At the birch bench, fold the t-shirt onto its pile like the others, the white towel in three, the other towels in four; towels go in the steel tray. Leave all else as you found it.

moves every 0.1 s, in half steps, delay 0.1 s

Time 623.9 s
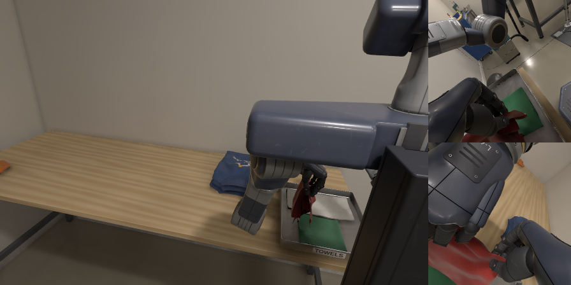C523 R594627470500600500403500522001t516535625i521551626m504551625r488547622l472549610e643616407 L589627439500600500402500521000t515463625i521448626m504450627r488453621l473451609e530631409

hold
hold
hold
hold
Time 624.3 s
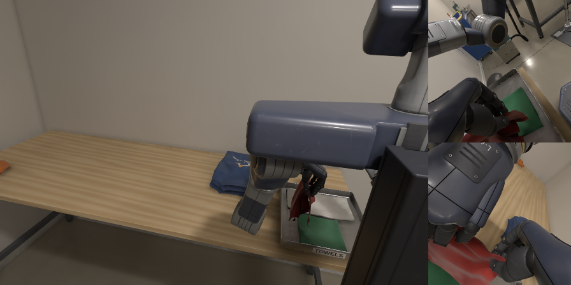C523 R594627470500600500403500522001t516535625i521551626m504551625r488547622l472549610e643616407 L589627439500600500402500521000t515463625i521448626m504450627r488453621l473451609e530631409

hold
hold
hold
hold
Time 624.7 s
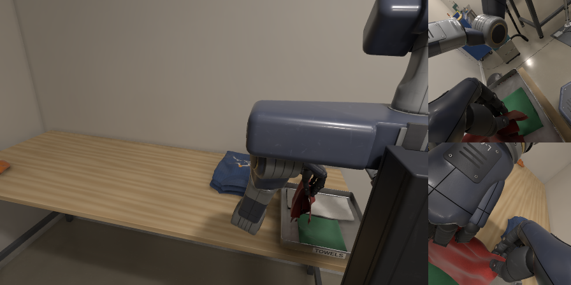C523 R594627470500600500403500522001t516535625i521551626m504551625r488547622l472549610e643616407 L589627439500600500402500521000t515463625i521448626m504450627r488453621l473451609e530631409

hold
hold
hold
hold
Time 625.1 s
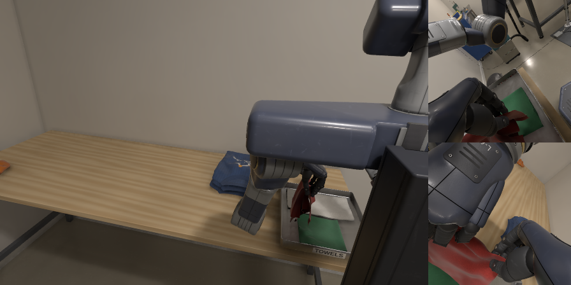C523 R594627470500600500403500522001t516535625i522551626m504551625r488547622l472549610e643616407 L589627439500600500402500521000t515463625i521448626m504450627r488453621l473451609e530631409

hold
R490518498 L490518498e488504488
R480536500 L480536500500502500500e478510474
R476542500 L476540500e483510469
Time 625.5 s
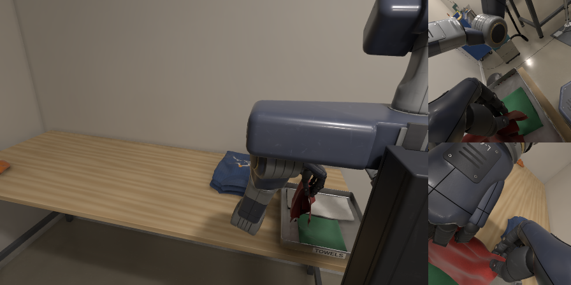C523 R592630470500600500403500522001t516535625i521551626m504551625r488547622l472549610e642617406 L587630440500600500402500521000t515463625i521448626m504450627r488453621l473451609e527632406

R480538500500500500500 L480536500500502502500e494510468
R488534500 L488534500e499508473
R496530499500500502500 L494530499
R501526496 L500526498502500502500
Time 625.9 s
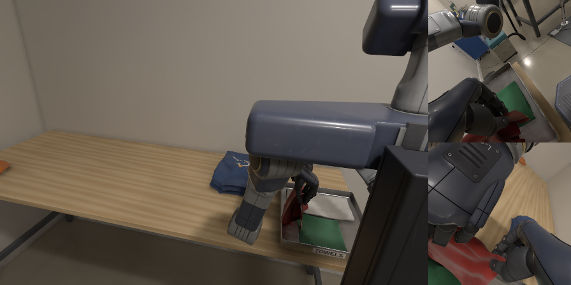C523 R588638471500600500403500522001t516535625i521551626m504551625r488547622l472549610e641619404 L583638440500600500403500523000t515463625i521448626m504450627r488453621l473451609e527634400

R505522495502500502500 L505522497
R511520494503500505500 L511520494501500504500
R518518493503502509500 L518518493503500509500
R526516492503500509500 L526516490503500509500
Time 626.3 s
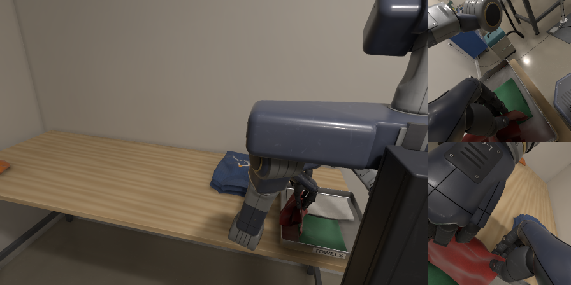C523 R590643470497600501403497523001t516535625i522551626m504551625r488547622l472549610e642622400 L585643440497600500403497523000t515463625i521448626m504450627r488453621l473451609e528635398

R534514490503500509500 L532514490503500509500
R541512489502500511500 L539514489504500511500
R541514487502500511500 L541516487504500511500
R543516487502500511500 L543518487502500511500
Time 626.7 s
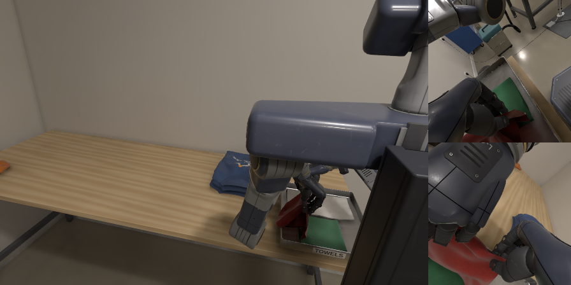C523 R597646469489599503403489523001t516535625i522551626m504551625r488547622l472549610e645626395 L592647438489599503403488523000t515463625i521448626m504450627r488453621l473451609e529634401

R543520487502500511500 L543520487502500511500
R543524487502500511500 L543522487504500509500
R543526487502500511500 L543526487504500509500
R543526487502500511500 L541528487502500511500
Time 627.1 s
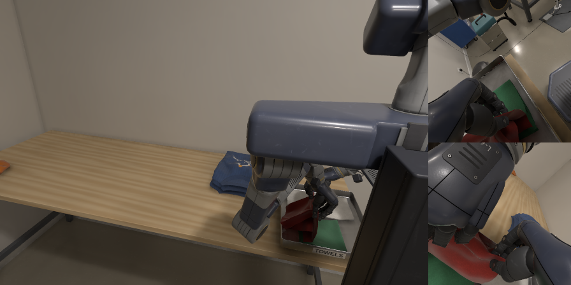C523 R606651467481598504405481523001t516535624i522551626m504551625r488547622l472549610e647629389 L601651436481598505405480522000t515463625i521448626m504450627r488453621l473451609e533633405

R541528487502500511500 L541528487502500511500
R539528489502500511500 L539528489504500509500
R537530488503500509500 L537530488503500509500
R534530490503500509500 L534532490503500507500
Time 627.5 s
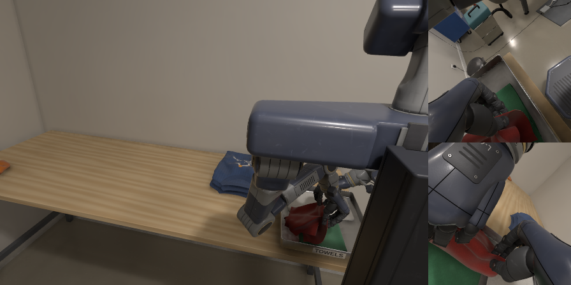C523 R615657464473596506406472522001t516535624i522551626m504551625r488547622l472549610e649631384 L610658434473596506407472522000t515463625i521448626m504450627r488453621l473451609e537631410

R534532490503500509500 L532532490503500507500
R530530491503500509500 L530530489503500507500
R528528491503500507500 L528528491503500507500
R526528492503500507500 L524528492503500509500
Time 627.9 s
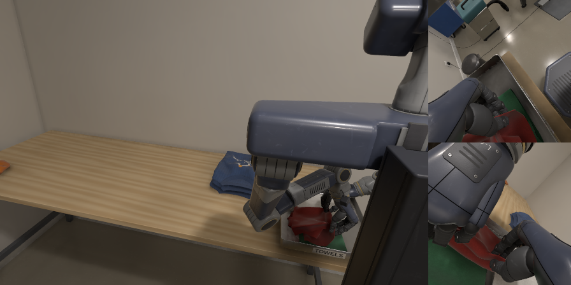C523 R622664463467594508409466522001t516535624i522551626m504551625r488547622l472549610e650631382 L617665432467594508409466522000t515463625i521448626m504450627r488453621l473451609e542629413

R524528492501500506500 L521528494503500507500
R519526493501500506500 L520528491501500506500
R517522495503500507500 L518524493501500506500
R511514496501500504500 L511514496
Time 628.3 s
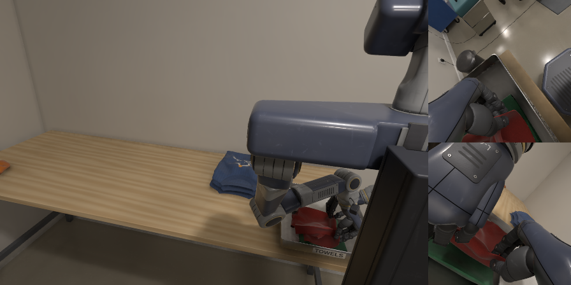C523 R627670462462592509411461521001t516535624i522551626m504551625r488547622l472549610e651631382 L622671431461592509411460521000t515463625i521448626m504450627r488453621l473451609e547627415

hold
hold
hold
hold
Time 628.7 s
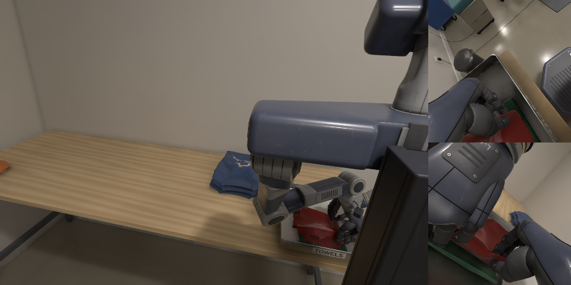C523 R628672461460591509411459521001t516535624i522551626m504551625r488547622l472549610e651631382 L623673431460591509411459521000t515463625i521448626m504450627r488453621l473451609e547627415

hold
R498500500 L498500500
hold
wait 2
R500496498t500511497i499494498m501497499r499501500l500501500 L500496498t501487496i499506498m500505498r499499500l499499500
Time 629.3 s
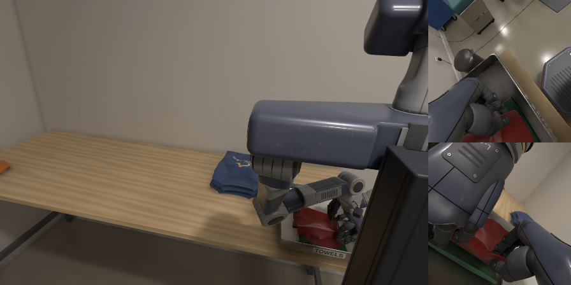C523 R628672462461591509411460521001t516535624i522551626m504551625r488547622l472549610e651631383 L623673431460591509411459521000t515463625i521448626m504450627r488453621l473451609e547627415

R502496498502500500500t499505499i499501500m500503500r499507500l498507501 L503494496502500500500t500495497i500499499m500498498r499493501l498493501
Rt499497500i500510501m500510500r500511500l499513500 Lt500503499i500489501m500491499r500486501l498488501
Rt499495500i500511500m500511500r500514500l500514500 Lt500506499i500491499m500488499r500488500l500487500
R498498498t499493500i500511499m500509500 Lt500508500i500490499m500488500r501493499
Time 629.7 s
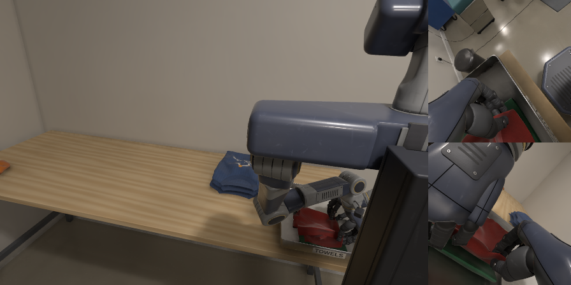C523 R629672462460591510411459521010t515534624i521559626m504559625r487557622l471561610e652631382 L623672431460591510411459521009t515465624i521440626m504442625r487441622l471440610e548627415

Rt500496500i500505499r500507500l501505499 Lt500505500i500496499m500493500r500495500l501494499
Rr500503500 Lm500498500
Lr500497500l501498500
hold
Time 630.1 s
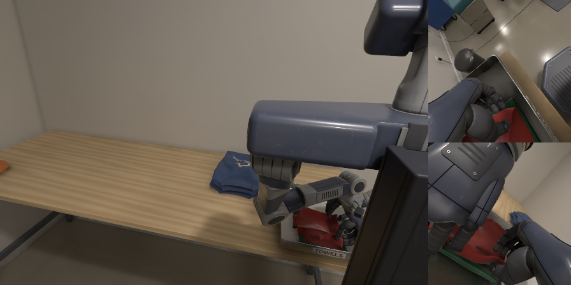C523 R628671462460591510411459521018t515530624i521564625m504564625r487564622l472565609e652631382 L623672431460591510411459521019t515470624i521436625m504436625r488436622l472434609e548627415

hold
R507492495498500498500 L505494497499500496500
R513486494497500493500 L513486496497500493500
R515484495497500491500 L515482495497500491500
R513482494497500491500 L513482494497500491500
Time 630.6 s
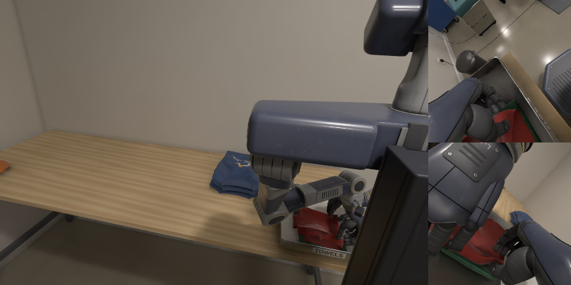C523 R631670461463593508410462521018t515530624i521564625m504564625r487564622l472565609e652631382 L625670430463593509410462521019t515470624i521436625m504437625r488436621l473434609e548627416

R507476495498498487500 L507478495496500487500
R498472498497498483500 L500472498497500483500
R492470499495500481500 L494468501495498481500
R488466500495500481500 L487466502495498481500
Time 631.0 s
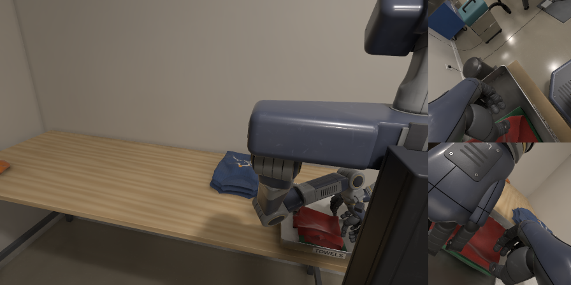C523 R632665460473596506406472521018t515530624i521564625m504564625r487564622l472565609e652631383 L627665430473596506406472522019t515470624i521436625m504437625r488436621l473434609e545628414

R486466501495500481500 L484466501495500481500
R483468503495500481500 L482468501495500481500
R477472504495500481500 L479472504495500481500
R473474505495500483500 L475474506495500483500
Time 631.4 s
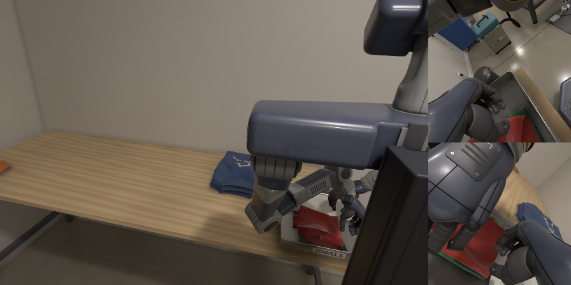C523 R630658461487599503403487522018t515530624i521564625m504564625r487564622l472565609e652630385 L624658430488599503403488522019t515470624i521436625m504437625r488436621l473434609e539631408

R471476505497500483500 L471476505497500483500
R473480505497500485500 L471480505497500485500
R482486501497500491500 L481488503497500491500
hold
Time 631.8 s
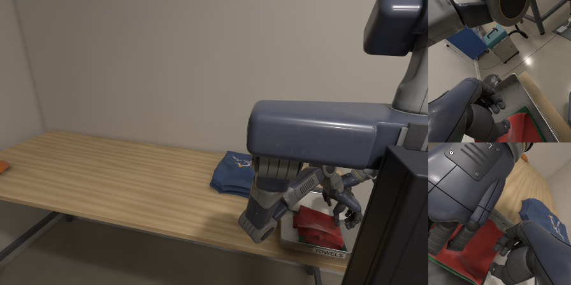C523 R624654462499600500403499522018t515530624i521564625m504564625r487564622l472565609e651628389 L619654432500600500402500522019t515470624i521436625m504437625r488436621l473434609e535634403

hold
R500500498
hold
hold
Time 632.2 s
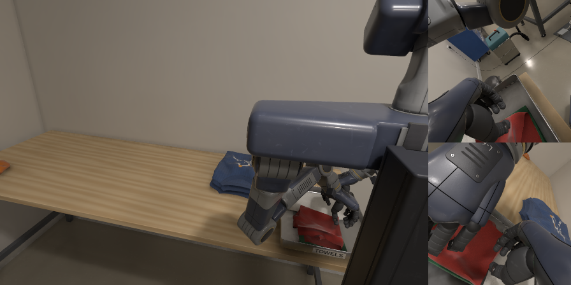C523 R624654462499600500403500522018t515530624i521564625m504564625r487564622l472565609e651628389 L619654432500600500402500522019t515470624i521436625m504437625r488436621l473434609e535634403

R507492493500516500500 L481492507500486500500
R519486487500530498500 L465486516500472500500
R521482484500534498500 L460482519500468500500
R521482484500536500500 L460482517500468500500
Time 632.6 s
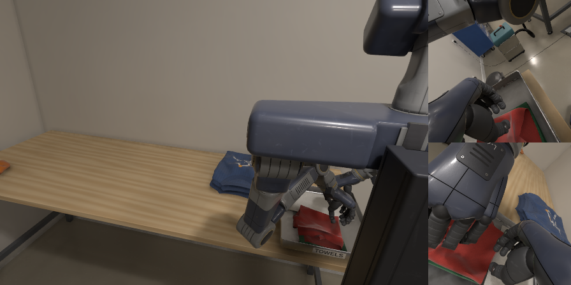C523 R627652461500600500407500536018t515530624i521564625m504564625r487564622l472565609e650631384 L614652434501600500400501509019t515470624i521436625m504437625r488436621l473434609e534635398

R523484484500536500500 L460482519500466500500
R523484486500534500500 L460484521500466502500
R523482486500534500500 L460484521500468502500
R521482485500534500500 L460484519500468500500
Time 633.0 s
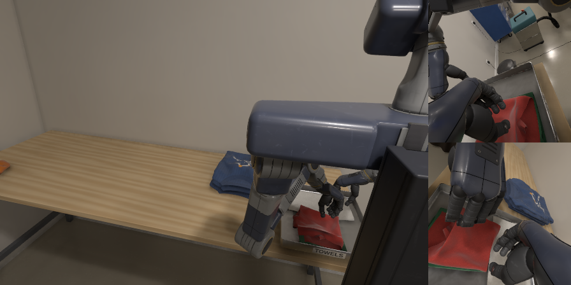C523 R632648458500600500420500560018t515530624i521564625m504564625r487564622l472565609e649633378 L606648439500600500401500483019t515470624i521436625m504437625r488436621l473434609e533637391

R521484484500536498500 L460482519500466500500
R521484484500536498500 L460482519502466500500
R521482485500534500500 L462484520502468502500
R521482485500534500500 L462484520500468502500
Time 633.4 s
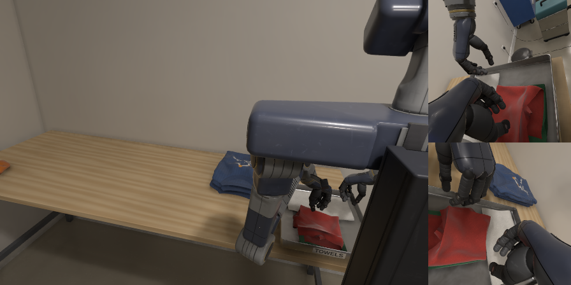C523 R637644455500600500439500579018t515530624i521564625m504564625r487564622l472565609e647635372 L597644443501600500409501459019t515470624i521436625m504437625r488436621l473434609e532637386

R521484485500534500500 L460482519500468500500
R519484485500532500500 L462484518500470500500
R512490490500520500500 L478490510500480500500
hold
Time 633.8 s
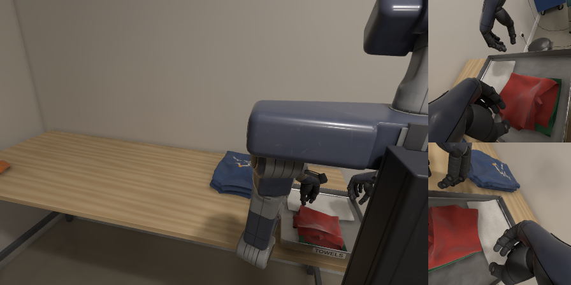C523 R641641452500600500460500592018t515530624i521564625m504564625r487564622l472565609e645636369 L589641448500600500421500439019t515470624i521436625m504437625r488436621l473434609e533638384

hold
L500500498
hold
hold
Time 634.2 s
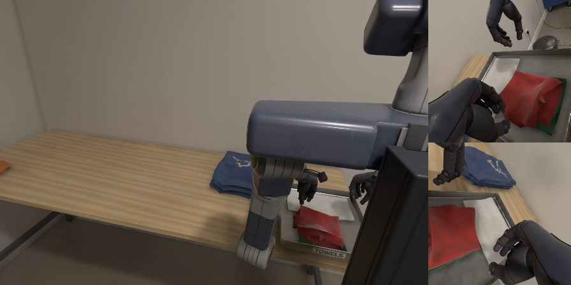C523 R642641452500600500461500592018t515530624i521564625m504564625r487564622l472565609e645636369 L589641448500600500421500438019t515470624i521436625m504437625r488436621l473434609e533638384

hold
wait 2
L503516496500486500500t500509500i500491500m500491500r500491500l500491500
L505532497500474500500l500490500
L505536495502468500500m500492500
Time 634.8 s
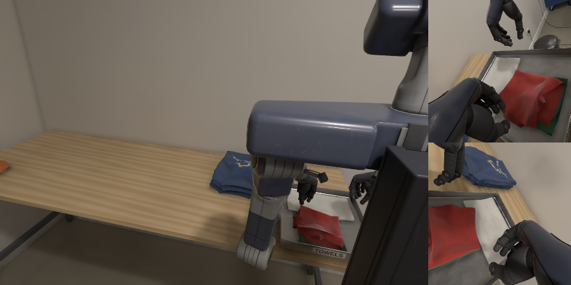C523 R642641452500600500460500592018t515530624i521564625m504564625r487564622l472565609e645636369 L589644448500600500426500433027t515474624i521432625m504432625r488432621l473430610e533638380

L505536497502468500500r500497500
L507536497502468500500
L505536497502468500500
L505536497500468498500
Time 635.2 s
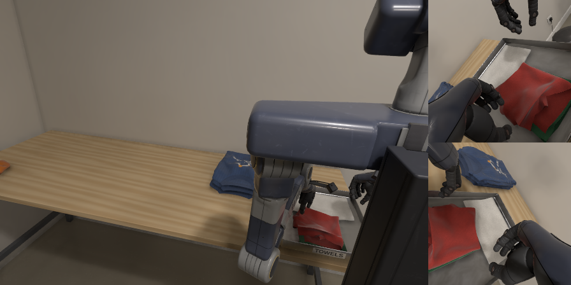C523 R642641452500600500460500592018t515530624i521564625m504564625r487564622l472565609e645636369 L590652447500600500444500417037t515479624i521427625m504427625r488427621l473424609e533638372

L505538497500468498500
L505538497502468500500
L505536497502470500500
L505536497500480500500
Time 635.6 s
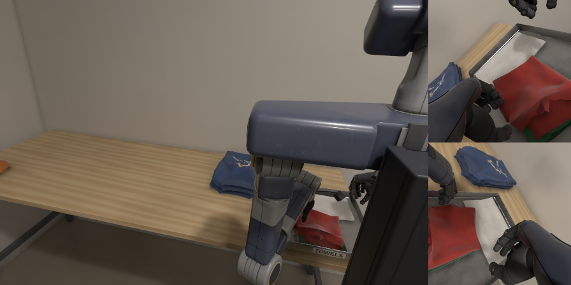C523 R642641452500600500460500592018t515530624i521564625m504564625r487564622l472565609e645636369 L592660447500600501466501406037t515479624i521427625m504427625r488427621l473424609e532637368

L503538496500490500500
L502536498
L500532498
L498528498
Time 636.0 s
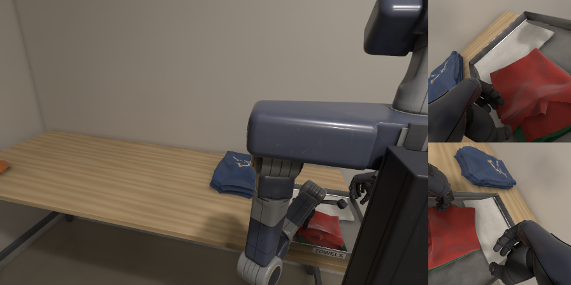C523 R642641452500600500460500592018t515530624i521564625m504564625r487564622l472565609e645636369 L592668447500600501473501404037t515479624i521427625m504427625r488427621l473424609e532637366

L498524498
L498522498
L500518500
hold
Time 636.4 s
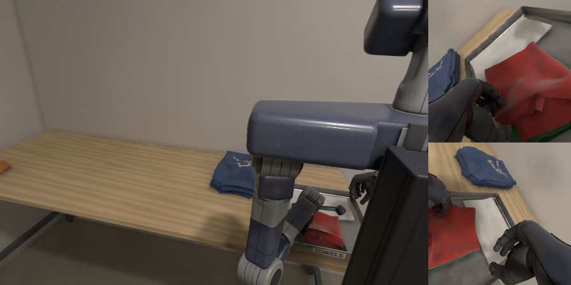C523 R642641452500600500460500592018t515530624i521564625m504564625r487564622l472565609e645636369 L592674447500600501473501404037t515479624i521427625m504427625r488427621l473424609e532636364

hold
L498498498
hold
Lt500496500i500503500m500504500r500504500l500503500
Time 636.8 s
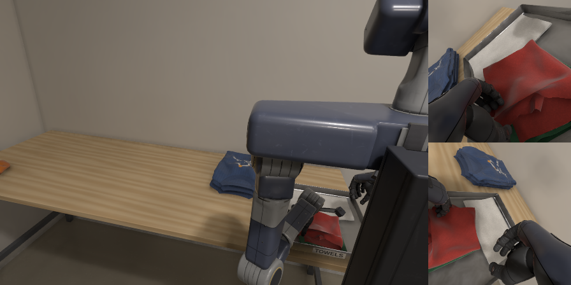C523 R642641452500600500460500592018t515530624i521564625m504564625r487564622l472565609e645636369 L592675447500600501473501404037t515479624i521427625m504427625r488427621l473424609e532636364

L500500500t500495500i500504500m500505500r500505500l500504500
Li500504500m500505500r500505500l500504500
Lt500496500i500504500m500505500r500505500l500505500
Lt500497500i500504500m500505500r500505500l500505500
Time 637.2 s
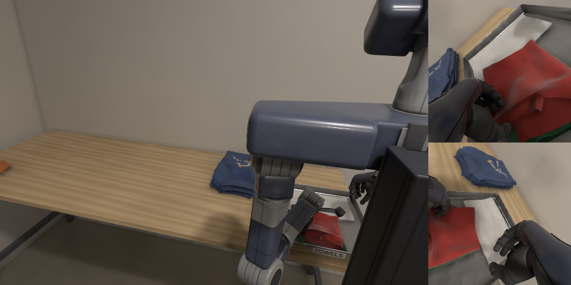C523 R642641452500600500460500592018t515530624i521564625m504564625r487564622l472565609e645636369 L592675447500600501473501404028t515474624i521431625m504432625r488432621l472428609e532636364

Lt500497500i500504500m500505500r500505500l500505500
Lt500497500i500504500m500505500r500505500l500505500
Lt500497500i500504500m500505500r500505500l500505500
Lt500496500i500505500m500505500r500505500l500506500
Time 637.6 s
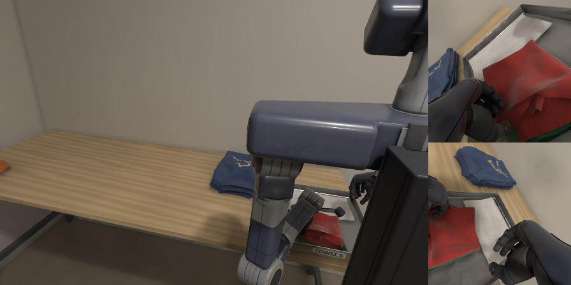C523 R642641452500600500460500592018t515530624i521564625m504564625r487564622l472565609e645636369 L592675447500600501473501404019t515471624i521436625m504438625r488438622l472435609e532636364

Lt500496500i500505500m500505500r500505500l500506500
Lt500496500i500505500m500505500r500505500l500506500
Lt500496500i500505500m500505500r500505500l500506500
Lt499496500i500505500m500506500r500505500l500506500
